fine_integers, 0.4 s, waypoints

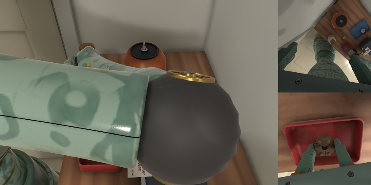R 312 -188 848, 0 0 -100, -41 -91 0, 39. L 484 134 1420, 7 0 -100, 0 -100 0, 110. Camera 205 -538 1339, 38 61 -69, 84 -54 -1
31199,-18844,84844,-30700,6656,-44,3939,48369,13429,142044,31384,-12,1093,11000

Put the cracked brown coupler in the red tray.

31209,-18858,83832,-30697,6655,-41,3672,48389,13439,142017,31383,-12,1092,11000
